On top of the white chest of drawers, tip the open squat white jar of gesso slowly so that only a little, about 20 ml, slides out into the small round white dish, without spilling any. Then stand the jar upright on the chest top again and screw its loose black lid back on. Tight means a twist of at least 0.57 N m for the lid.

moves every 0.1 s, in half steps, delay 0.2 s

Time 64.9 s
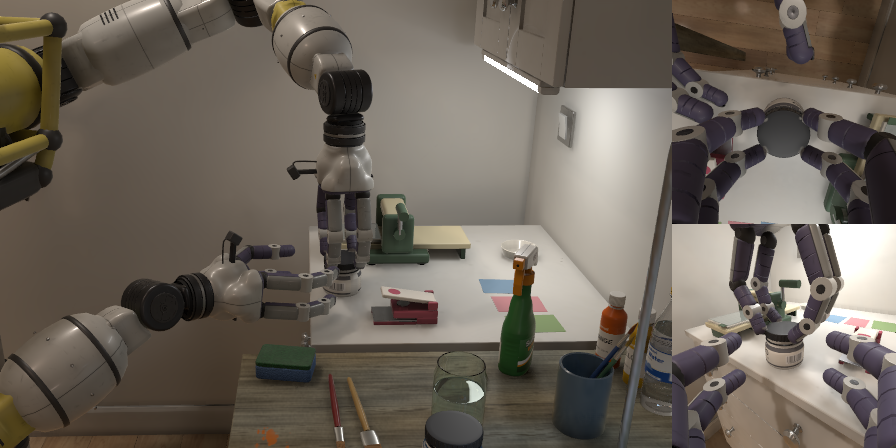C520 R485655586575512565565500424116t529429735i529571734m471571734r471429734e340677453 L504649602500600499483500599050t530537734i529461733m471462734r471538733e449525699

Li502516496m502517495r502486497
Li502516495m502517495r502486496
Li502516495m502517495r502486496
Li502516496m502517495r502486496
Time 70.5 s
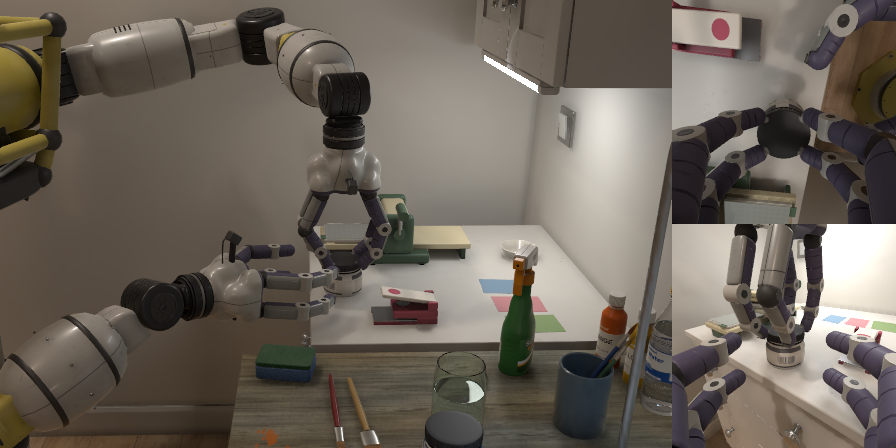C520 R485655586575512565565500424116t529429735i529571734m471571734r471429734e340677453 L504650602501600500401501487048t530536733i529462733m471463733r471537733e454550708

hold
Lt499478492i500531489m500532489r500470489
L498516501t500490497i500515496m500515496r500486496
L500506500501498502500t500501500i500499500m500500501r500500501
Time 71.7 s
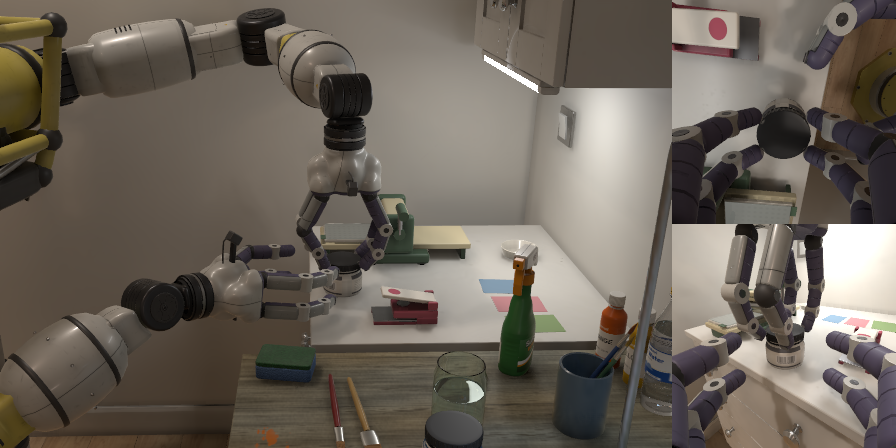C520 R485655586575512565565500424116t529429735i529571734m471571734r471429734e340677453 L504651602500600500401500486060t531543733i529457733m471457733r471542733e454550707

L500500500500436500500t499503501i500498501e497486500
L500500500500426500500m500498501r500502501
L500500500500426500500
L500502500500434500500t500498500i500502500m500502500r500498500
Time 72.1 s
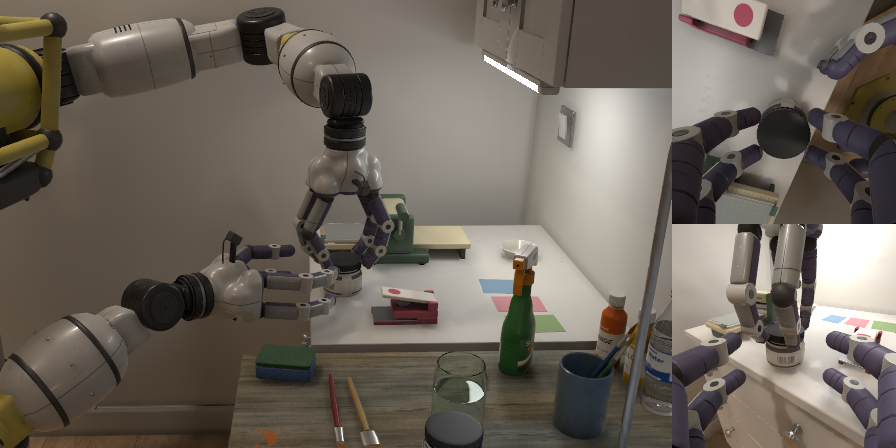C520 R485655586575512565565500424116t529429735i529571734m471571734r471429734e340677453 L504650602500600500412500452064t530545734i529455734m471455734r471544734e454548707

L500500500499456498500t500488500i500511500m500511500r500489500
Li500511500m500512500r500489500
L500500500500498500500t500499500i500501500m500501500r500499500
Lt500491496i500516495m500515495r500485495
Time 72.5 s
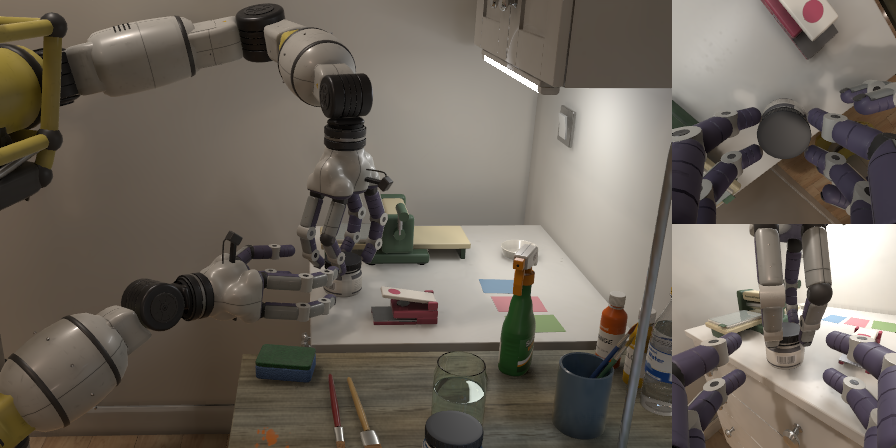C520 R485655586575512565565500424116t529429735i529571734m471571734r471429734e340677453 L504651602500600500439500420055t530540735i529459735m471459735r471540735e453548707

Lt500481492i500531489m500530489r500471489
Lt500475491i500538486m500537486r500463486
hold
hold
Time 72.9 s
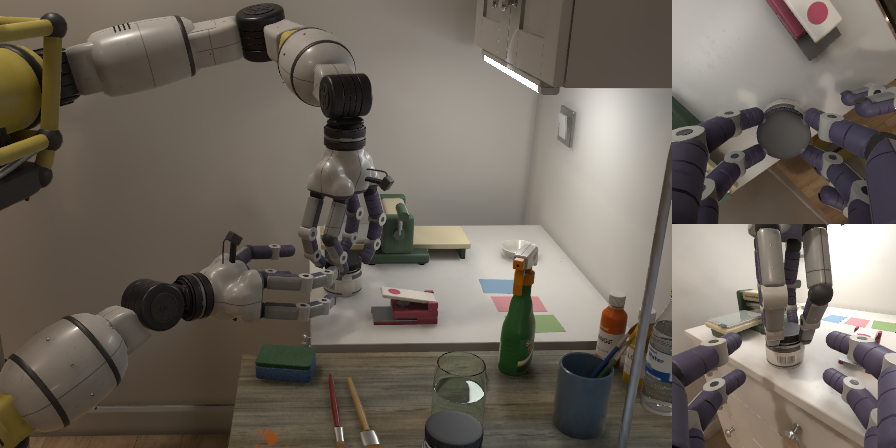C520 R485655586575512565565500424116t529429735i529571734m471571734r471429734e340677453 L504651602500600500439500421052t530538734i529460734m471462734r471538734e454548707

hold
R507500505 L500502500
R516500513e507508528 L500506500
R532500526e510518556 L500506500
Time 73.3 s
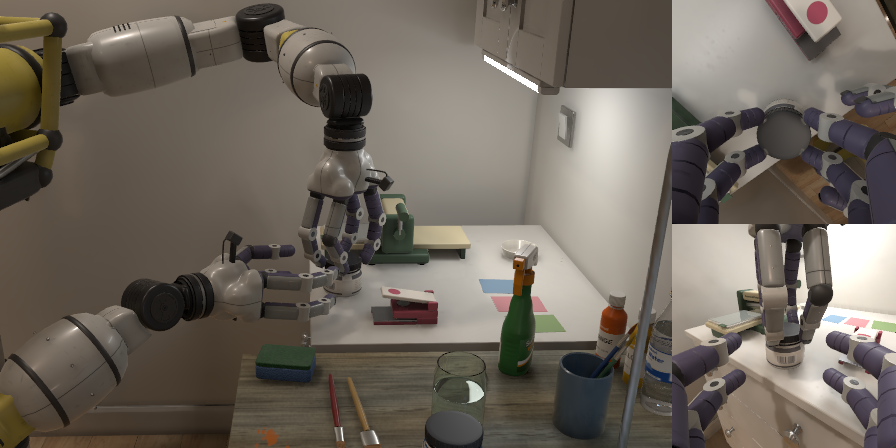C520 R485655586575512565565500424116t529429735i529571734m471571734r471429734e340677453 L504651602500600500439500421051t531538733i529461734m471462733r471538733e454548707

R542502535e513524578
R551500543e518524591 L500506500
R551500543e523516585
R545500538e525506565
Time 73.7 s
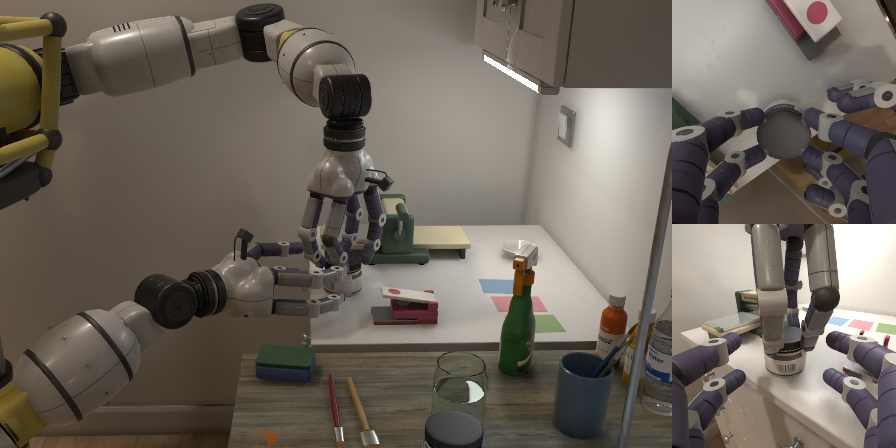C520 R492655592575512565566500425116t529429735i529571734m471571734r471429734e344680466 L504651602500600500439500421051t531538733i529461734m471462733r471538733e454548707

R536500528t500506500i500494500m500494500r500506500e521500545
R525500521t500512500i500488500m500488500r500512500e516498531
R517500514t500512500i500488500m500488500r500512500e511500522
R508500506t500503500i500495500m500495500r500505500e503502513
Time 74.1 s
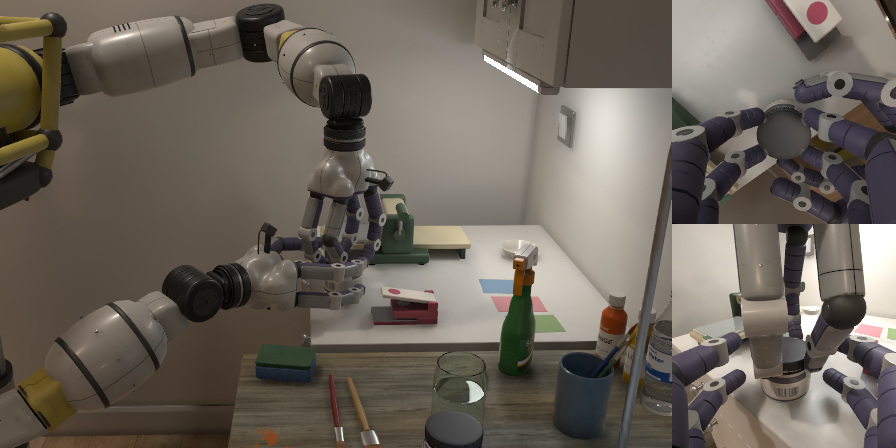C520 R501655599575512565566500424110t529432735i529568734m471568734r471432734e350679476 L504651602500600500439500421051t531538733i529461734m471462733r471538733e454548707

Rt500512498i500483498m500483498r500517498e501502507
Rt500504500i500495500m500495500r500505500
Rt500512498i500485498m500485498r500515498
Rt500506501i500494501m500502501r500498501
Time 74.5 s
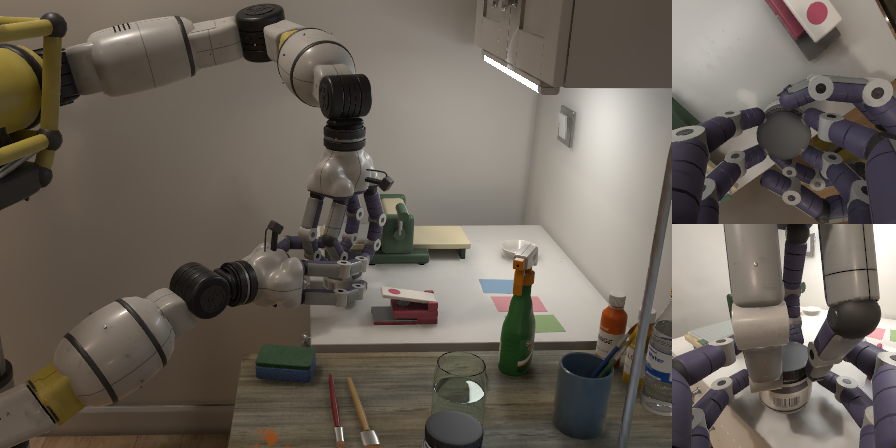C520 R503655601575512565565500424082t529446734i529553733m471553734r471447733e350680477 L504651602500600500439500421051t531538733i529461734m471462733r471538733e454548707

Rt500511501i500490501r500498501
Rt500509501i500498501
Rt500504500i500496500
Rt500503499i500495499m500494499r500506499
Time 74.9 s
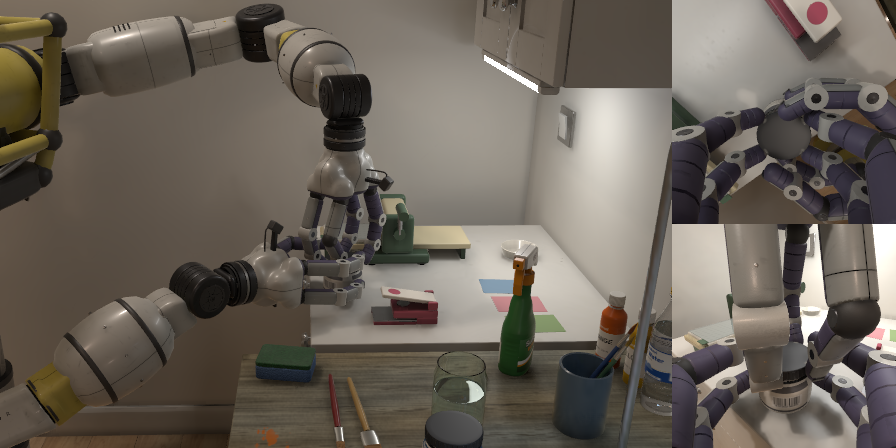C520 R503655601575512565565500424062t529456735i529543734m471554734r471447734e350680477 L504651602500600500439500421051t531538733i529461734m471462733r471538733e454548707

Rt500512497i500480495m500478496r500522496 Li501536487m501534488r501465487
Rt500522493i500468490m500464491r500535491
Rt500523492i500467488m500459488r500540488
Rt500512496i500479493m500463490r500537490
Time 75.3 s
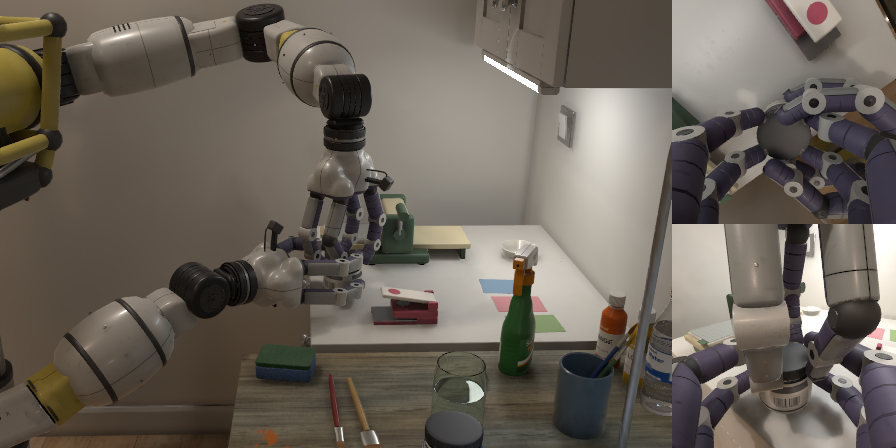C520 R503655601575512565565500424039t529467732i529531731m471551734r471450734e350680477 L504651602500600500439500421051t531538733i529461734m471462733r471538733e454548707

Rt500499501i500491498m500471493r500531492
Rt500477508i500523508m500489501r500515500
R498500504499502498500i500527509m500487501r500517500
Ri500526507m500484500r500520499
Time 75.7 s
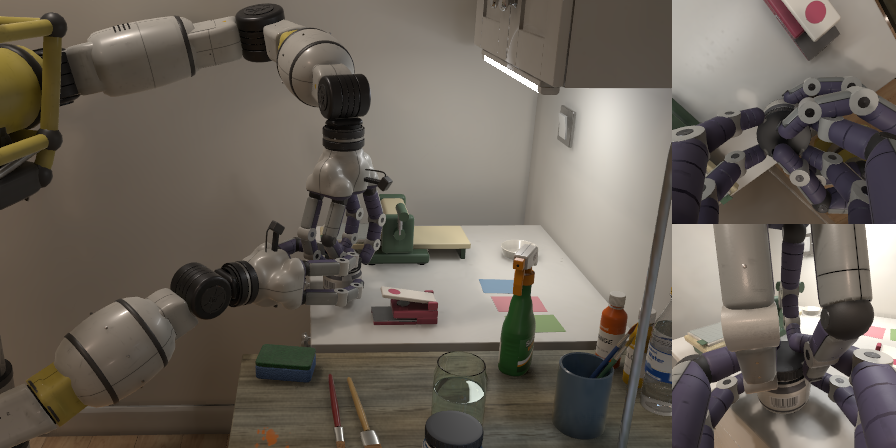C520 R503655600575512565566501424015t529481728i529521728m471549734r471448735e351679476 L504651602501600500438500421051t530538733i529461734m471462733r471538733e453548707

Ri500509502m500480498r500521498
Ri500496499m500478497r500523496
Ri500492498m500475496r500525495 Li501537487m501534488r501465488
Ri500493498m500473495r500527494 L497506500498508501500t498477492i501537487m501534488r501465488
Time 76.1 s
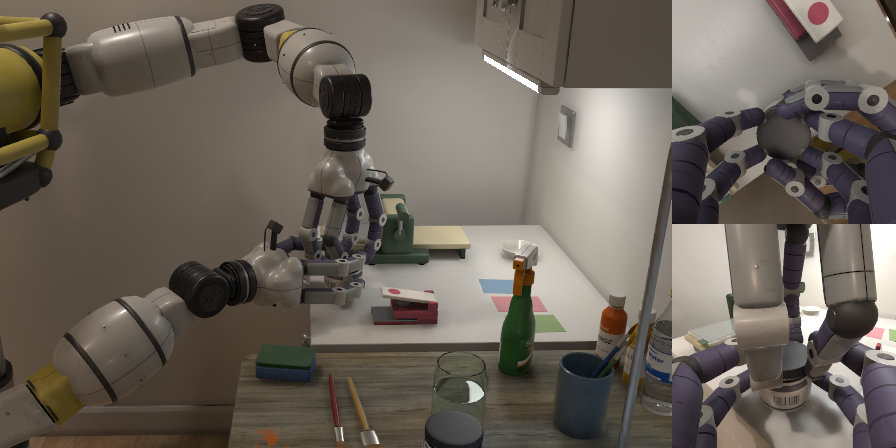C520 R503655601576512564565500424061t529461734i529547737m471551737r471450737e350680478 L504651602500600500439500421051t531538733i529461734m471462733r471538733e454548707

Rm500471494r500529494 L499506498498520501500i501537487m501534488r501465488
R503502503m500469493r500531493 L497506500500528500500i501537487m501534488r501465488
Rm500467492r500533492 L496506498501532502500t499477492i501536487m501534488r501465488
Rm500465491r500535491 L496506498501534502500i501537487m501534488r501465488e500500497
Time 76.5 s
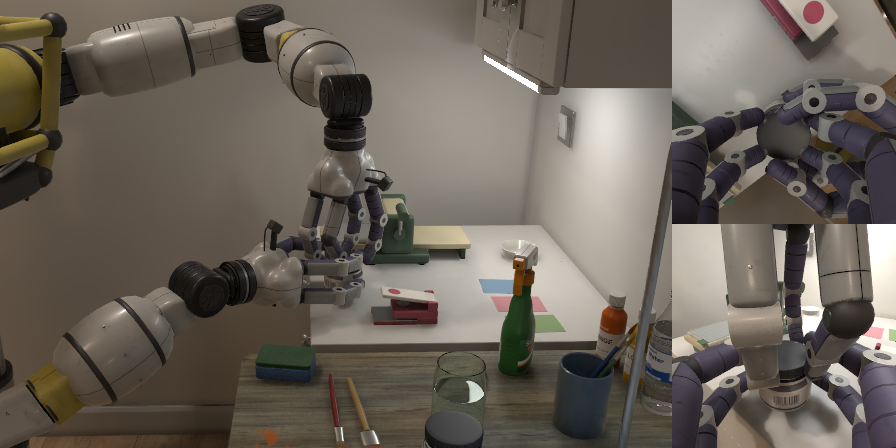C520 R503655601576512564565500424053t529461734i529539734m471550737r471450737e350680478 L504651602500600500432500426051t530538733i529461734m471462733r471538733e454549707

Rm500463490r500537490 L497506497498534501500i501537487m501534488r501465488
Rm500462489r500539488 L496506498498532501500i501537487m501534488r501465488
Rm500460488r500541487 L496506498500528500500i501537487m501534488r501465488
Rm500459488r500543486 L497506497501520502500i502537487m502534488r502466488
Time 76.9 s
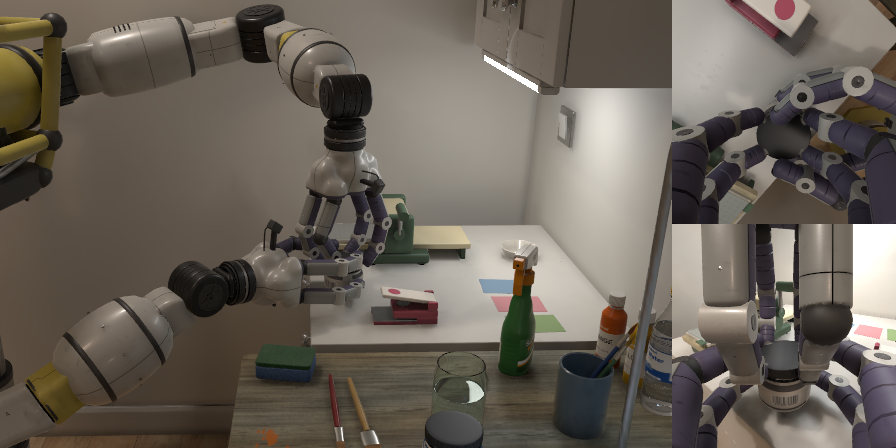C520 R503655600577512563564500423053t529461734i529539734m471549736r471450737e349681480 L504651602501600500418500443051t531537733i529461734m471462733r471538733e454549708

Rm500457487r500545485 Li502537486m502534488r502466488
Rt500501500m500455487r500547484 L497506500498508501500i502537487m502534488r502466488
Rm500454486r500549483 Li502537487m502534488r502466488
Rm500452485r500551481 Li502537486m502534488r502466488
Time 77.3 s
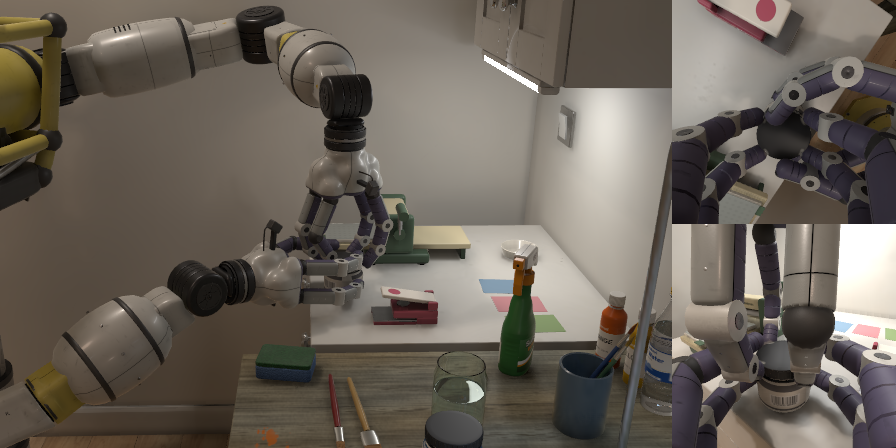C520 R503655600577512562563500422053t529460734i529539734m471549736r471449737e348682481 L504651602500600500413500450051t531537733i529461734m471462733r471538733e454549707

Rm500450484r500553480 Li502537486m502534488r502466488
Rt500502500m500449483r500554479 Li502537486m502534488r502466488
Rm500447483r500555479 Li502537486m502534488r502466488
Rm500445482r500556479 Li502537486m502534488r502466488
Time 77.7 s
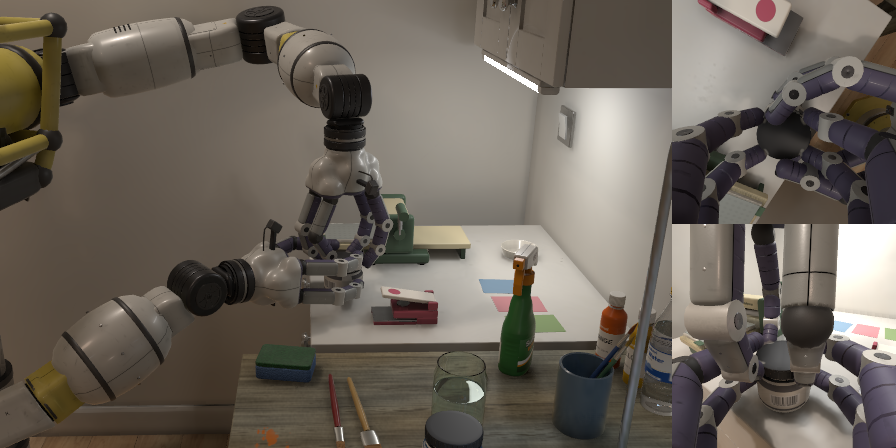C520 R503655600577512562563500422053t529460735i529539734m471549736r471450737e348682481 L504651602501600500413500450051t531537733i529461733m471463733r471538733e454549708

Rm500445481r500557478 Li502537486m502534488r502466488
Rm500444481r500558478 L496504498501506502500i502537486m502534488r502466488
Rm500444480 L496498498501500502500i502537486m502534488r502466488
Rt500492500i500509500m500452483r500550481 L496494498498496501500t498484495i502527491m502524492r502475492
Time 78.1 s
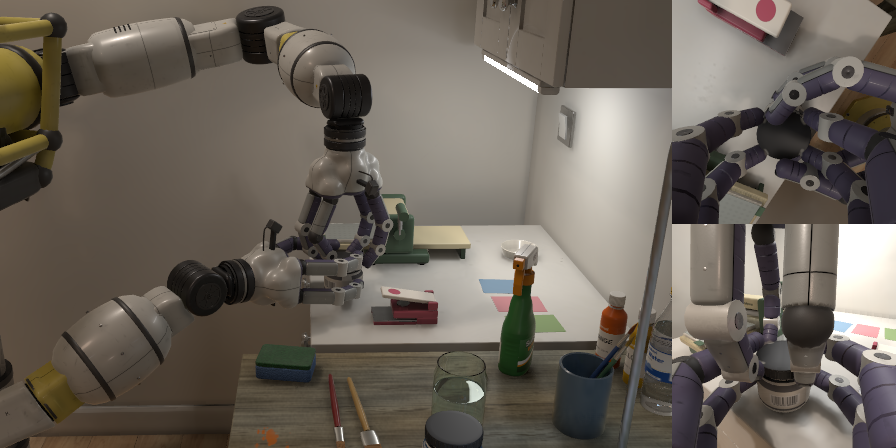C520 R503655600577512562563500422053t529461735i529539734m471549736r471450737e348682481 L504651602501600500413500450051t531537733i529461733m471463733r471538733e454549707

Rt500476499i500521500m500464486r500538485 Lt500495499i500508498m500507498r500493498
Rt500472499i500524500m500471488r500530487 Lt500501500i500499500m500499500r500501500
Rt500483500m500474490r500526489 Lt500503500i500497500m500497500r500503500
Rt500495500m500476492r500523491 Lt500505500i500496500m500495500r500505500
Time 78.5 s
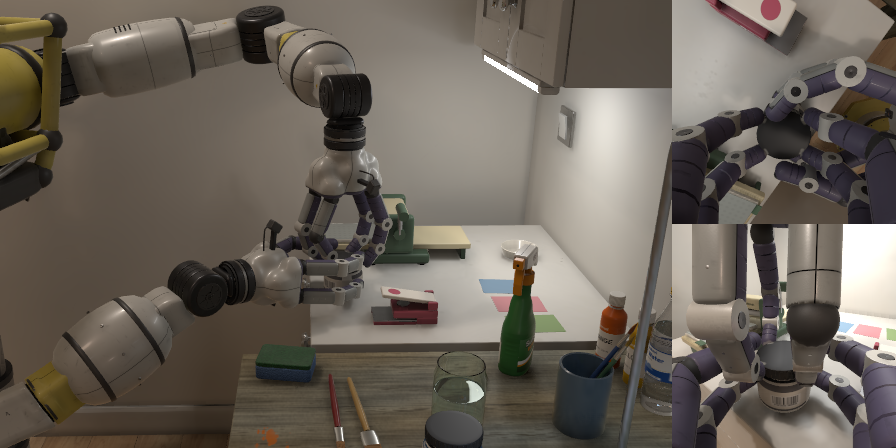C520 R503655601577512563564500423082t529445734i529552735m471550734r471450735e349681480 L504651602500600500415500447053t531538734i529460734m471462733r471539733e454549708

Rm500478494r500521493 Lt499507500i500495500m500493500r500506500
Rt500501500m500481495r500518495 Lm500494501r500506501
Rm500484496r500515497 Lt499503501r500503501
Rm500486497r500513498 Lm500499501
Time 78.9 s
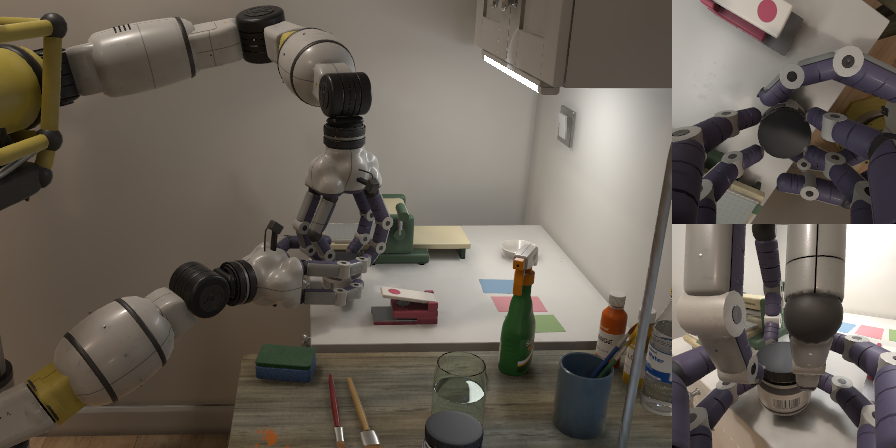C520 R503655601576512564565500424104t529435734i529564734m471550732r471450731e350680478 L504650602500600499414500448065t531545734i529455734m471455734r471545734e454549708

Rm500489498r500510499
Rm500491499r500507500 Li500500501
Rm500494499r500505500
Rm500497500r500502501
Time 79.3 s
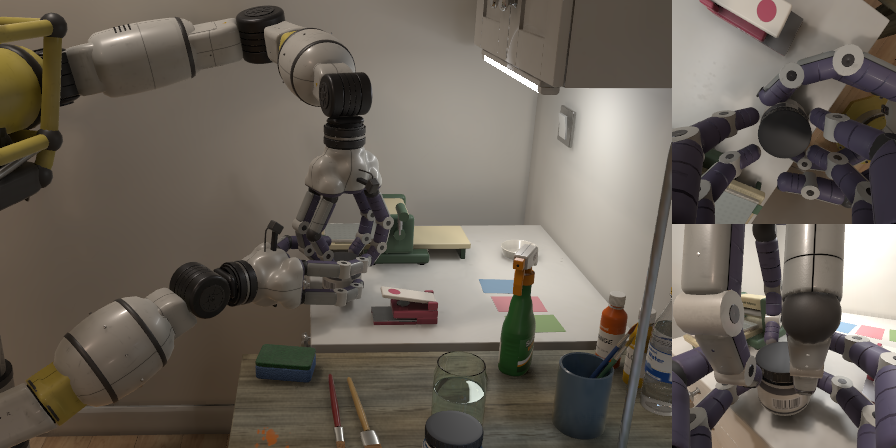C520 R503655601576512564565500424103t529435734i529564734m471551732r471449732e350680478 L504650602500600499414500448068t530547735i529453734m471453735r471547735e454549708

Rm500499500r500500501
Rm500502501r500498501
Rm500505501r500496501
Rm500507501r500494501
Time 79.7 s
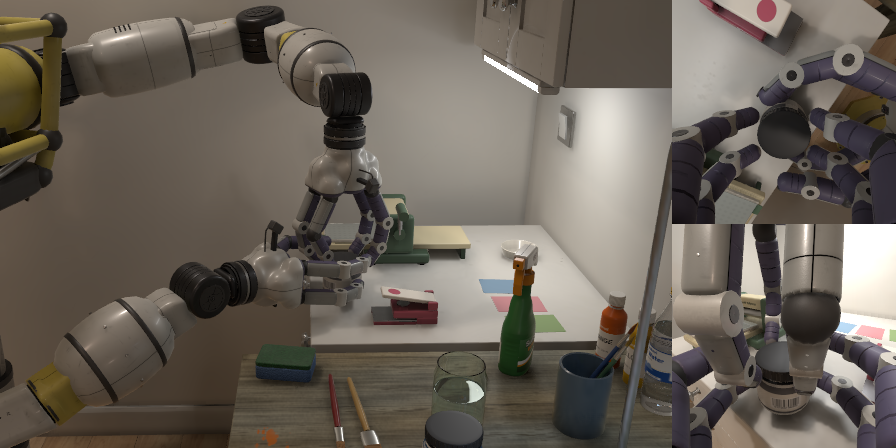C520 R503655601576512564565500424103t529435734i529564734m471551733r471447733e350680478 L504650602500600499414500448068t530547735i529453735m471453735r471547735e454549708

Rm500509501r500492501
Rm500509501r500492500
Rr500494500
L500496500
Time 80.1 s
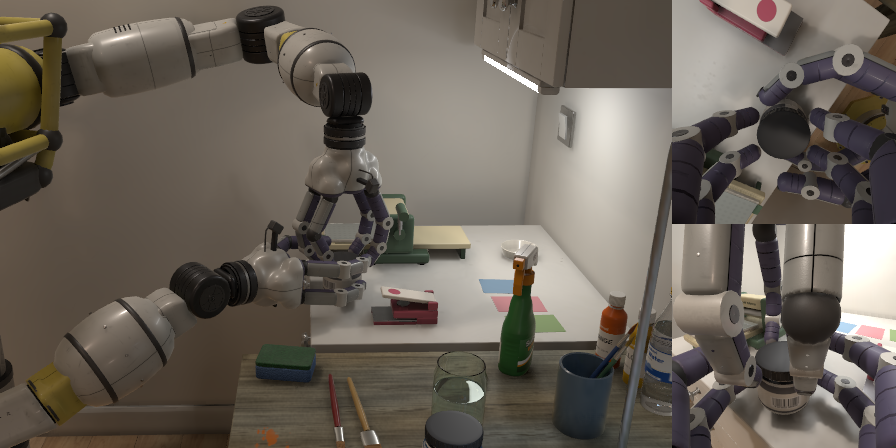C520 R503655601576512564565500424103t529435734i529564734m471560734r471440735e350680478 L504650602500600499414500448068t530547735i529453735m471453735r471547735e454549708

L500484500
Rm500501500 L500466500
Rr500499500 L500438500
R497500497 L502416499e492456496
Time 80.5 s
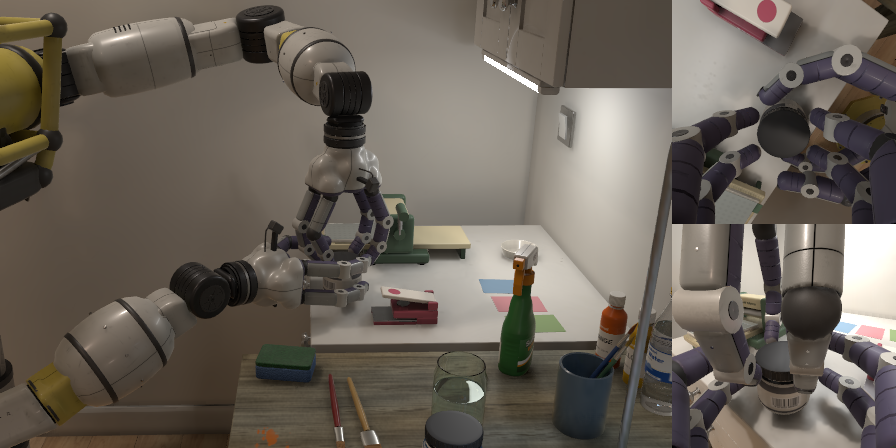C520 R503655601576512564565500424103t529435734i529564734m471564735r471436734e350680478 L504648602500600499414500448068t530547735i529453735m471453735r471547735e453548708

R491500492 L502404499
R480500483 L500408500
R463500468 L500432500
R449498457 L502460499
